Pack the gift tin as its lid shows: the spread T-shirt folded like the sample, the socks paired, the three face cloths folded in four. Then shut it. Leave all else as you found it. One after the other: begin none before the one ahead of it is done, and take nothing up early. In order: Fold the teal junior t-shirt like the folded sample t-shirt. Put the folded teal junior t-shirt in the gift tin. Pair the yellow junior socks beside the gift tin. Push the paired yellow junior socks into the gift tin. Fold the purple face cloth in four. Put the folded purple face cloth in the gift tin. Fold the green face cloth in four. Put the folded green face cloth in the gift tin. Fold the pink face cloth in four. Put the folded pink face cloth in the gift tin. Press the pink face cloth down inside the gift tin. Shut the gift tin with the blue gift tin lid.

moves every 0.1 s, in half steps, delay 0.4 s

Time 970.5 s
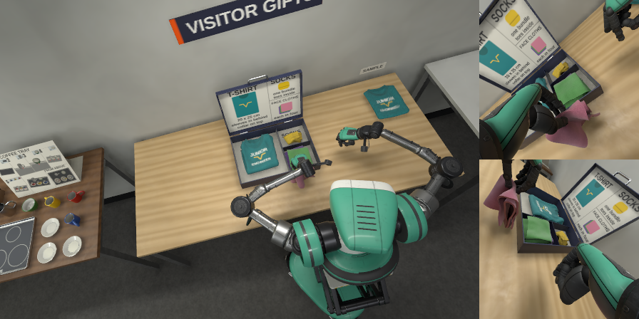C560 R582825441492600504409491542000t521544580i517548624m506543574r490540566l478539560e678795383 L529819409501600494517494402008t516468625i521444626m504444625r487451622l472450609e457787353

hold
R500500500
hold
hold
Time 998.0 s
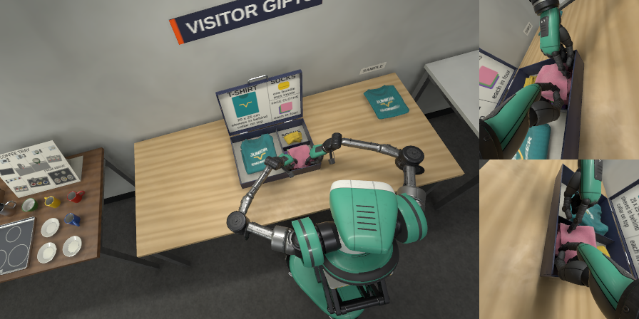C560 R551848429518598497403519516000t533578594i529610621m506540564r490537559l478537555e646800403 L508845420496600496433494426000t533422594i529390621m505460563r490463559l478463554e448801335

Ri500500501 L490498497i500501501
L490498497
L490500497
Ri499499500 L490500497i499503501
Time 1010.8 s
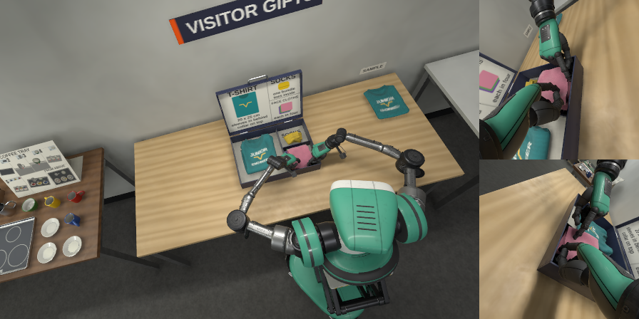C560 R552850432504600501402504482000t532583587i529610622m506540563r490537559l478537555e648806401 L511843420497600496433495426000t533422594i529390621m505460563r490463559l478463554e448800337

Rt500495502 L503508500
Rt500496501
R504506501t500498500 Li501501500
Rt500500498
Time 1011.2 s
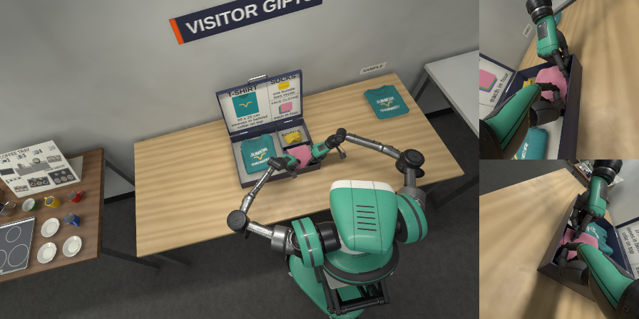C560 R551850432504600501402504482000t531582585i529610622m506540564r490537559l478537555e648806402 L512846420497600496433495426000t533422594i528390621m505460563r490463559l478463554e448801337

Rt500502497
R504504501t500503497
Rt500504498
Rt500502503 L499500502
Rt500501505 L497500500i500500501
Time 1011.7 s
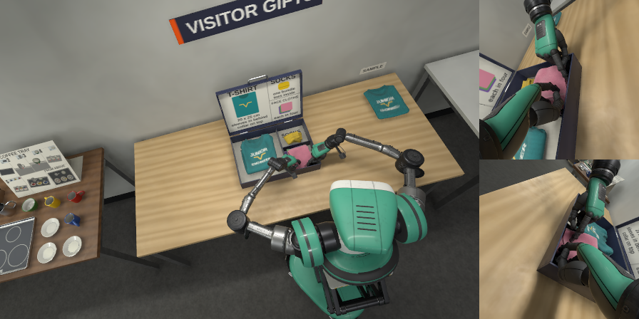C560 R551850432504600501402504482000t531582580i529610622m506541564r490537559l478537555e648806402 L512847420497600496433495426000t533422594i529390621m505460563r490463559l478463554e448801337

L496500499
Rt501500503 L494500498
L491498498
L490498499i500502500
L490500499
L490500499i499502500
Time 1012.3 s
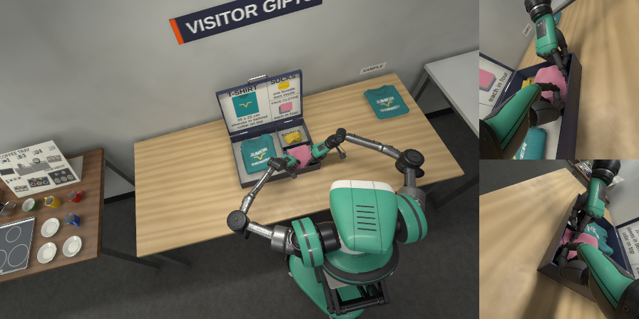C560 R551850432504600501402504482000t531583585i529611621m506541564r490537559l478537555e648806402 L511847420497600496433495426000t533422594i529389622m505460563r490463559l478463554e448801336

L488500498
L490500497i498502501
L491498498
L493498499
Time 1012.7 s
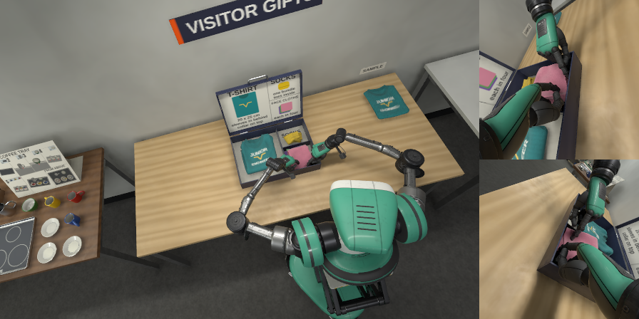C560 R551850432504600501402504482000t532583586i529611621m506541564r490537559l478537555e648806402 L509846419497600496433495426000t533422594i530389621m505460563r490463559l478463554e448801335

L492500501i499503501
L493500499
L494500501
L496500499
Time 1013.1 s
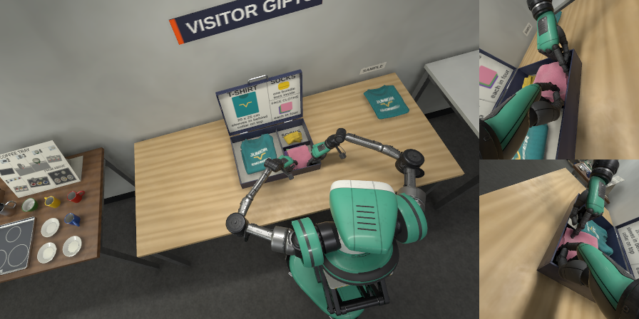C560 R551850432504600501402504482000t532583586i529611621m506541564r490537559l478537555e648806402 L507846419497600496433495426000t533422594i529390621m505460563r490463559l478463554e447801333

hold
hold
L502500501i499501500
hold
